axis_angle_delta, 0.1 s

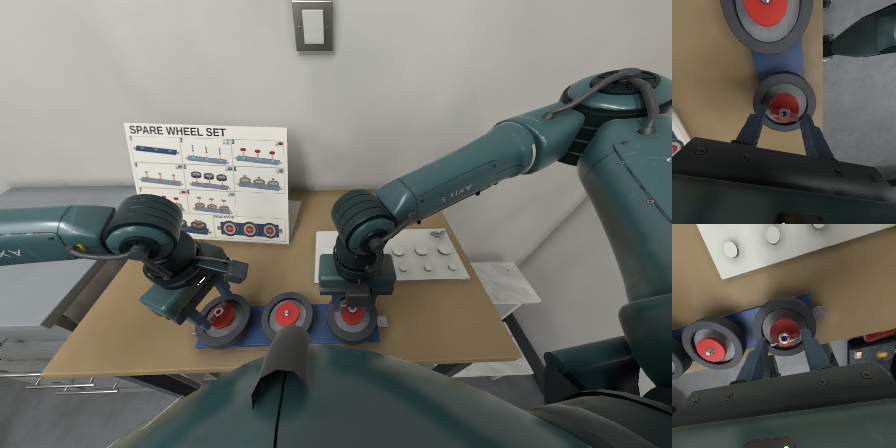R 292 -76 88, -1 0 -100, -17 -99 0, 46. L 326 171 88, 0 0 -100, -87 50 0, 48. Base. Head -10 45. Camera 110 -14 483, 70 -12 -70, -17 -99 0

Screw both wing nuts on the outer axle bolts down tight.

right rotation: 0.05 -0.12 0.99 0.1; gripper: 0.6
left position: 0.0 0.0 0.0; gripper: 0.8
base: 0.0 0.0 0.0
